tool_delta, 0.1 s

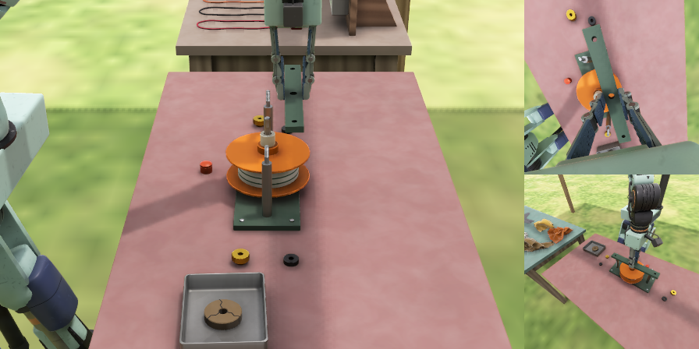R 51 606 1351, 2 100 0, 100 -2 -2, 30. Base. Camera 805, 0 50 86, 100 1 0

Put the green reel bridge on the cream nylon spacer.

R484465503501500500470 B500500500
